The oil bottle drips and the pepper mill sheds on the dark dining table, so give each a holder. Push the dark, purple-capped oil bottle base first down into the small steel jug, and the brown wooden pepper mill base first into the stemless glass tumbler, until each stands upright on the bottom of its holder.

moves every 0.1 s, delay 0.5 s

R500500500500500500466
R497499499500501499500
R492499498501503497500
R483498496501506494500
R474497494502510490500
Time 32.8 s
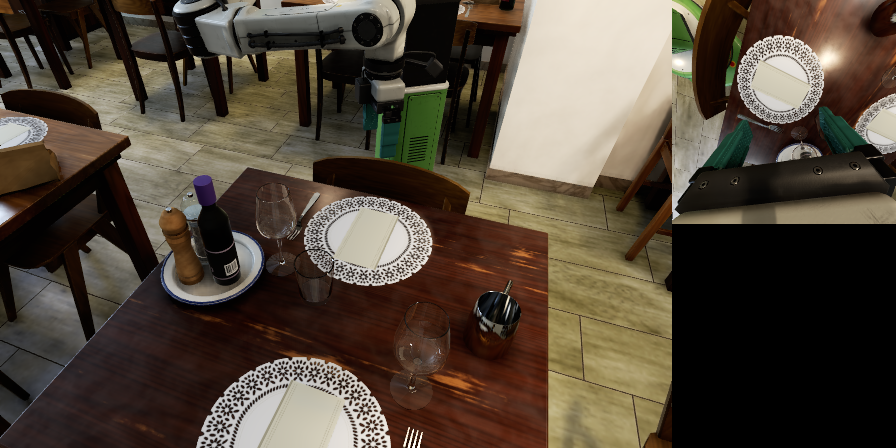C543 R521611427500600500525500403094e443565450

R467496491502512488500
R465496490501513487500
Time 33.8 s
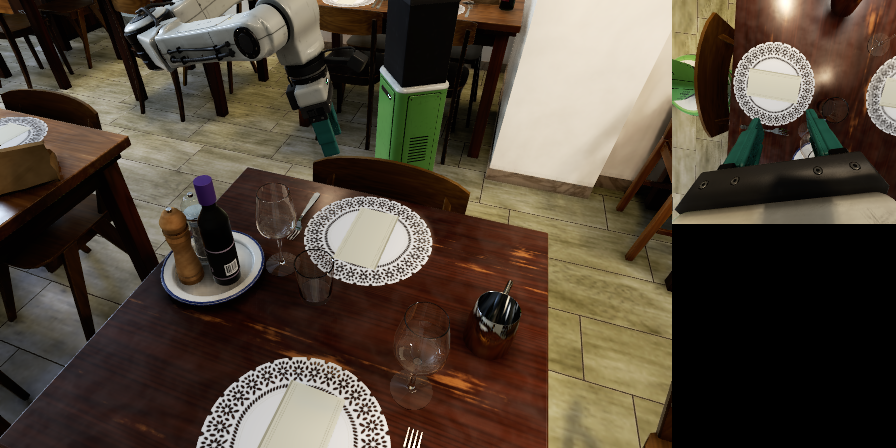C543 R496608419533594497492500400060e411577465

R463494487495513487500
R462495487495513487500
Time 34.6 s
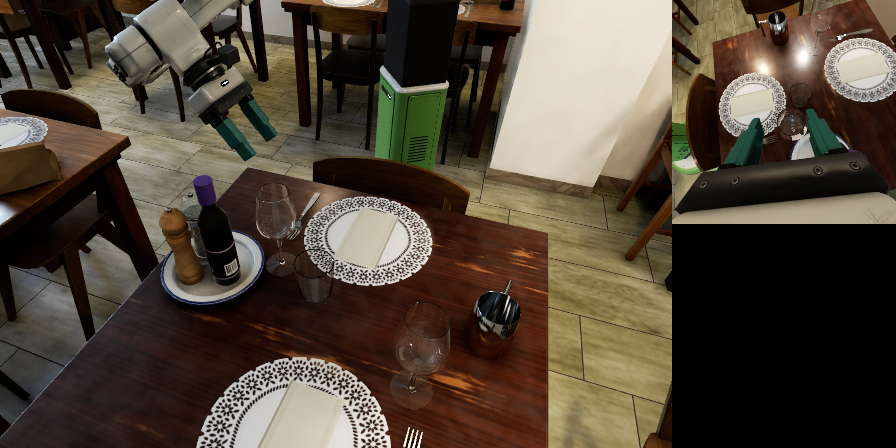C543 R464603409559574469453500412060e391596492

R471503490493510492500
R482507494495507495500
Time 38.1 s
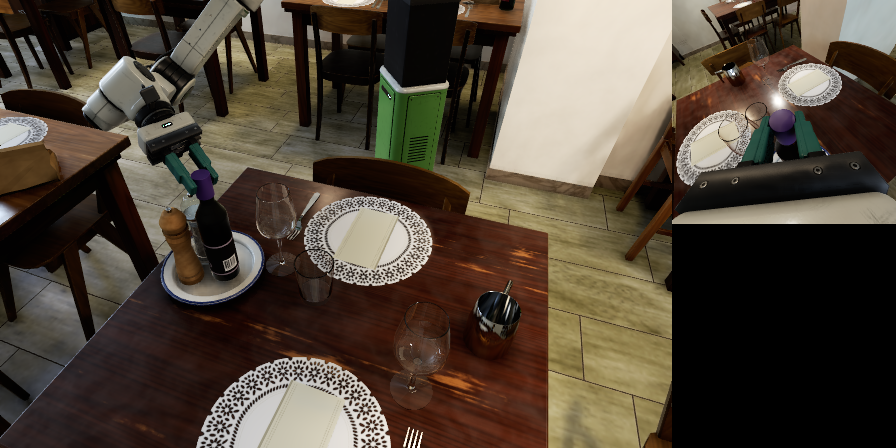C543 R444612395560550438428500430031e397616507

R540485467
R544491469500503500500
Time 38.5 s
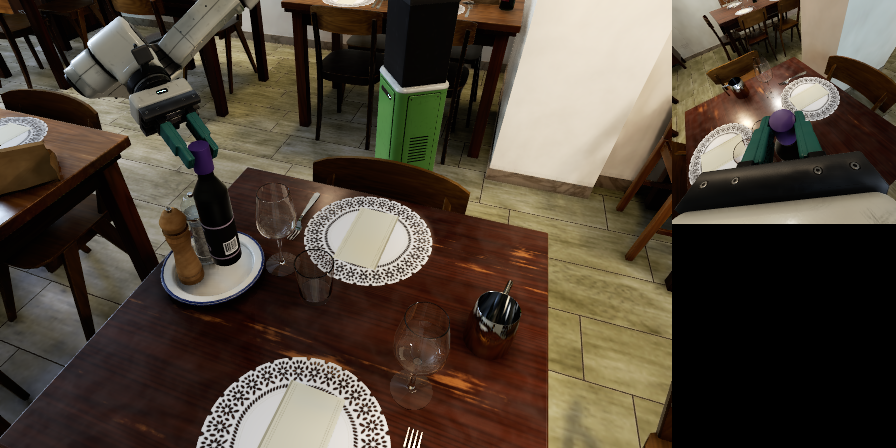C543 R452593386560550437428500431031e395601492

R551497481500503500500
R552497484500503500500e529490475
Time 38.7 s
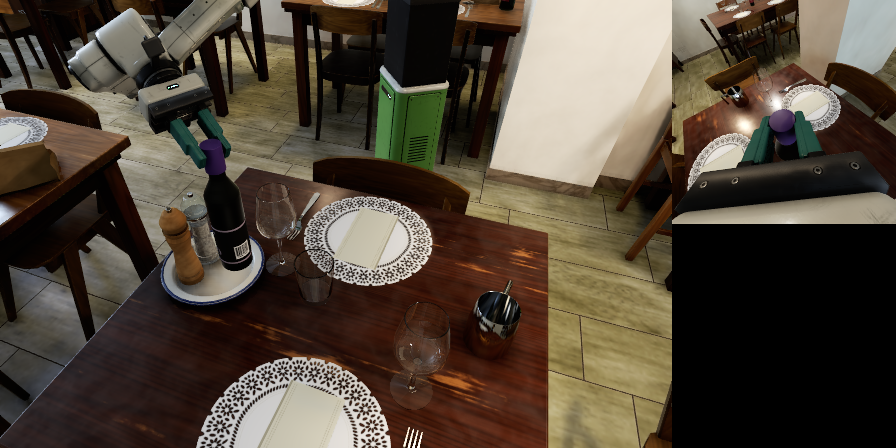C543 R458590380559550436427500432031e396599488

R553497488499503500500
R554497491
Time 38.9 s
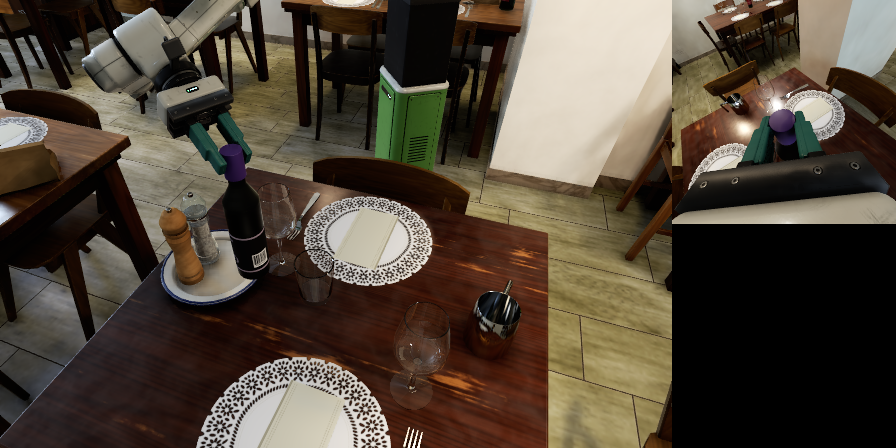C543 R470588372557550435425500434031e403593478

R554496494500502500500
R554496496500503500500
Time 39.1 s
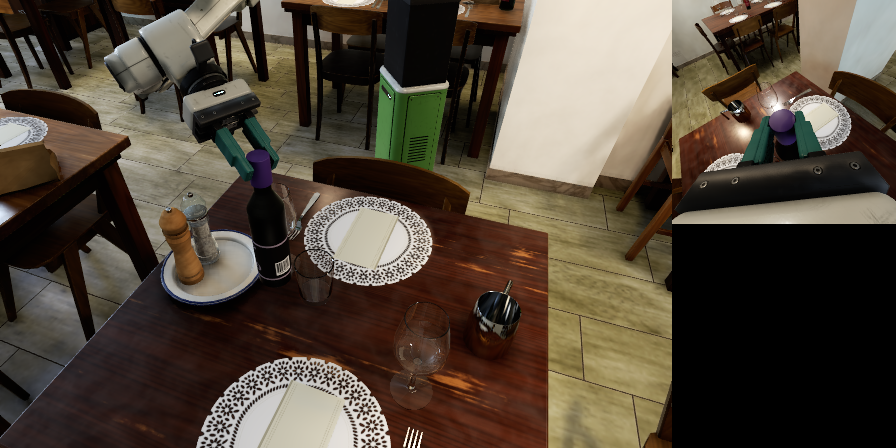C543 R478588369556550434424500435031e405592475

R554496497500503500500
R555496498500503500500
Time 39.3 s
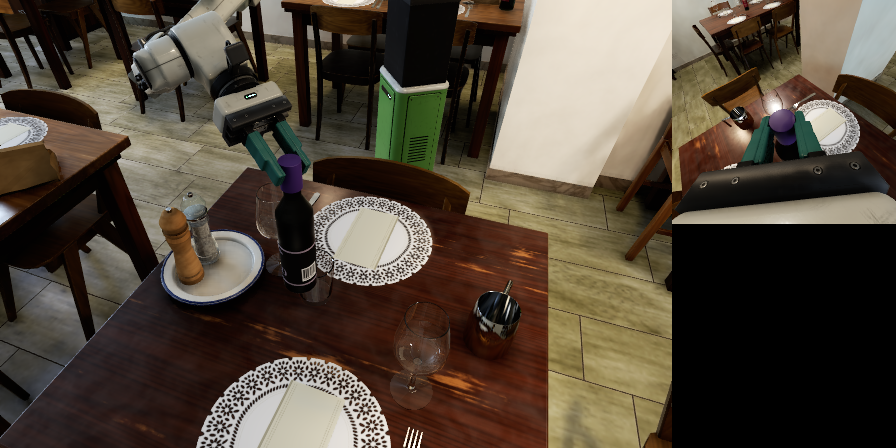C543 R489588366555550433423500436031e411589469

R554497499500503500500
R555497500
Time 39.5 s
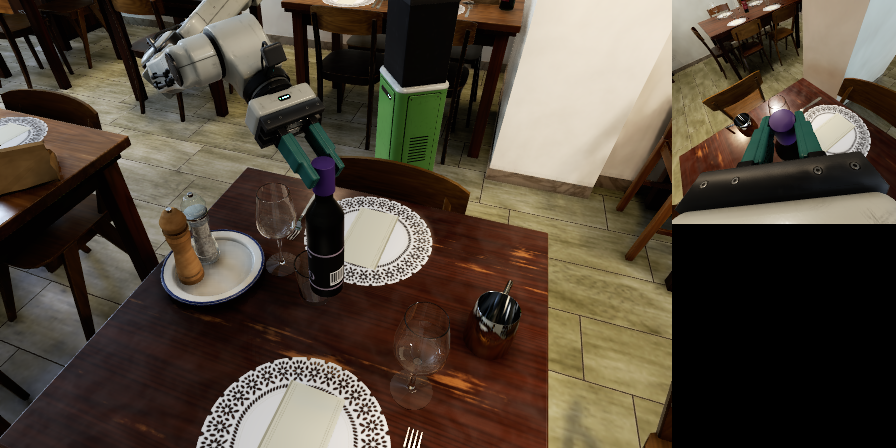C543 R504587364554550432422500438031e421586462

R554496499500502500500
R554496498500503500500
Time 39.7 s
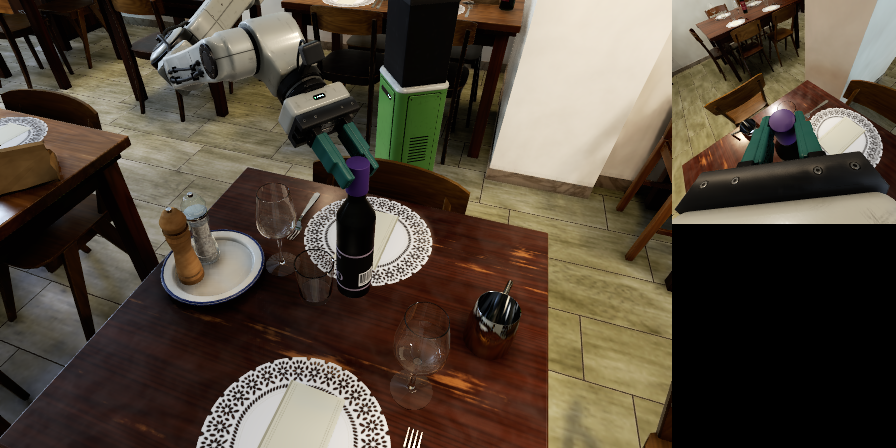C543 R515586363552550431420500439031e428583458

R554497497500503500500
R554498495500503500500
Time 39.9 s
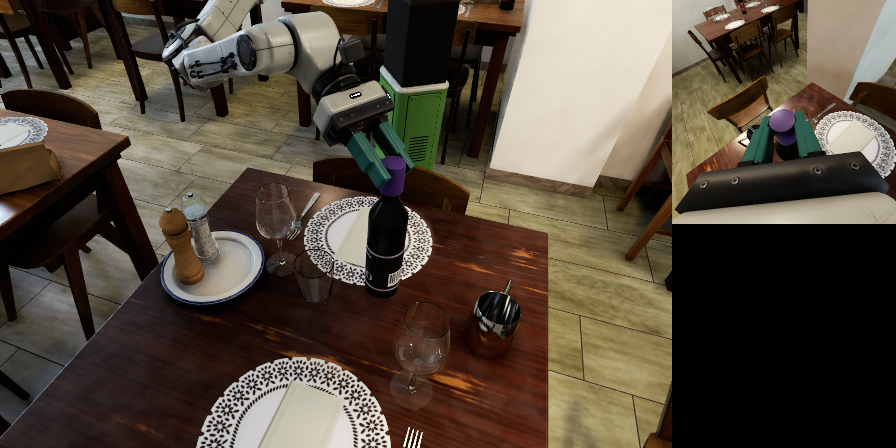C543 R524586362551550430420500441031e432581456

R551500493
R546504492499502500500
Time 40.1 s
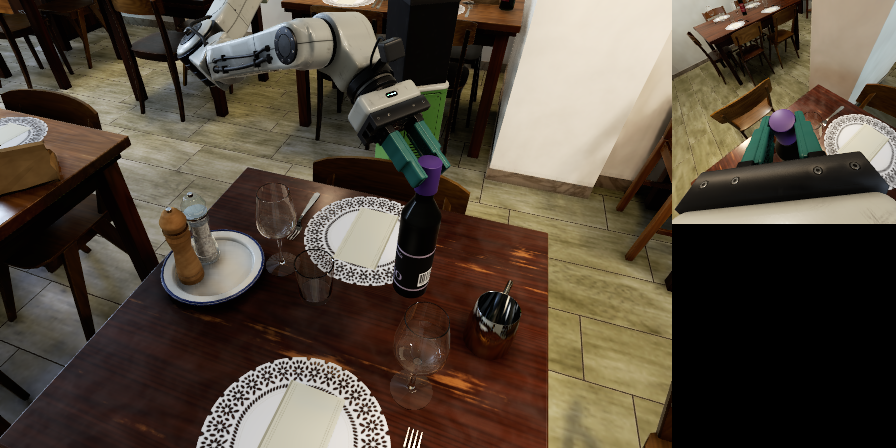C543 R539585362550550429419500442031e446577452

R531507494
R517508497500501501500
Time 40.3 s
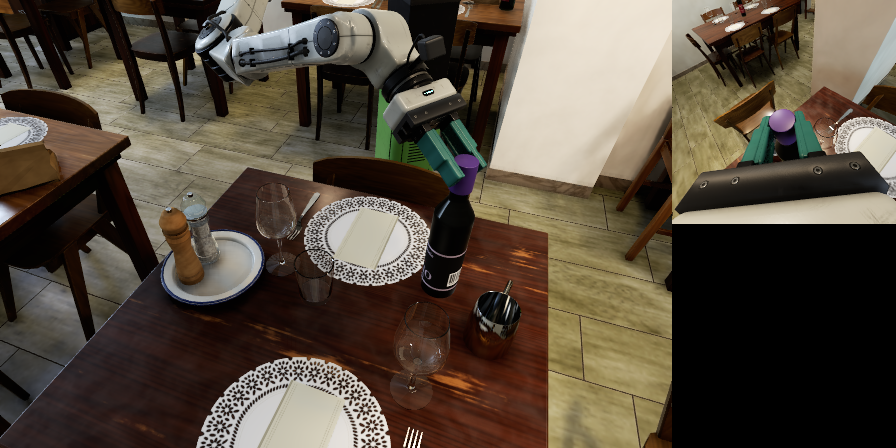C543 R550585361549550428417500444031e456574451

R505506497
R503502499
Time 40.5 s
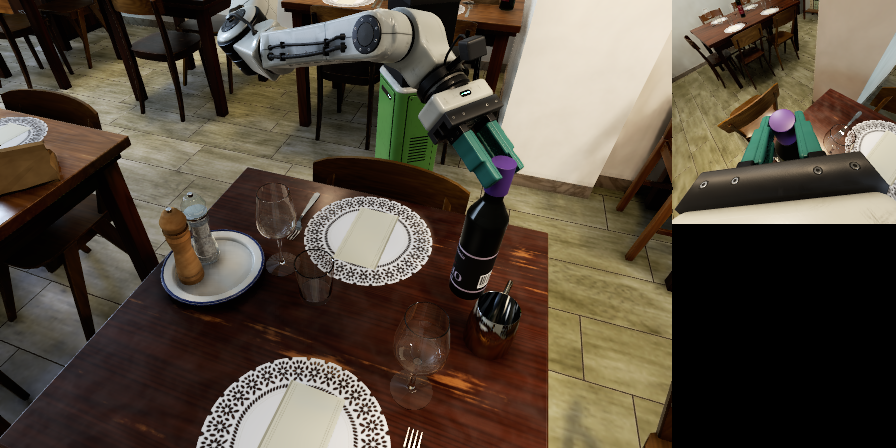C543 R561585360548550428416500445031e467570450

R500500500
hold
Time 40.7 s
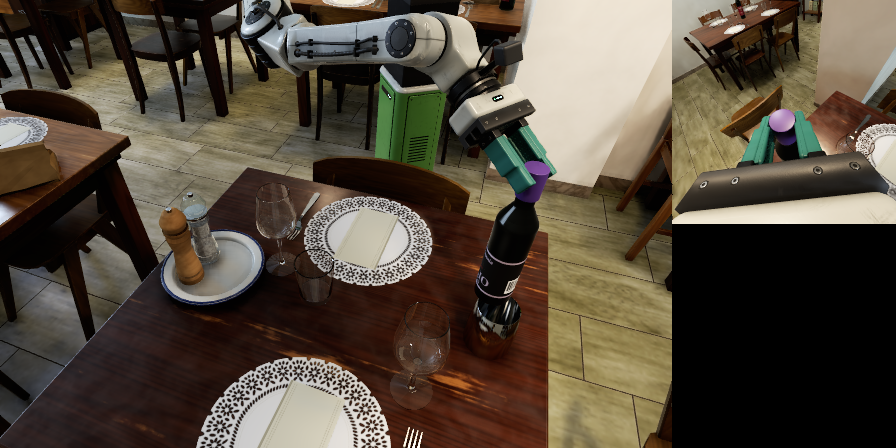C543 R568586358547549427416500446031e473569451

hold
hold
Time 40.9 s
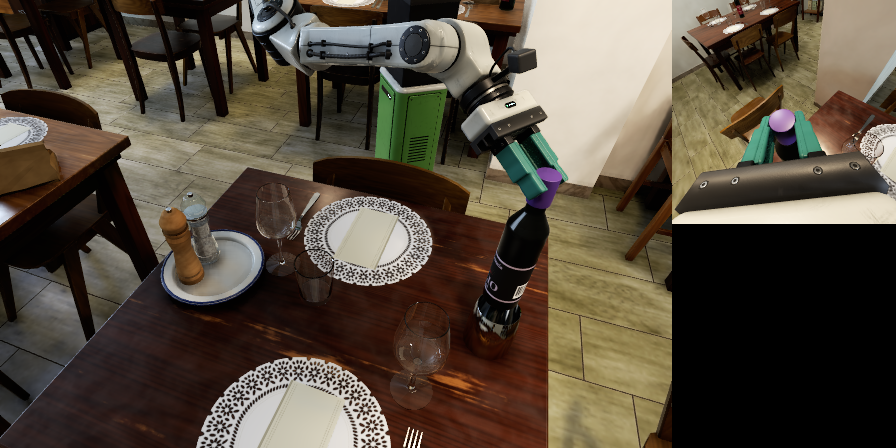C543 R571588358546550427415500447031e478568452

R499505500
R499512499
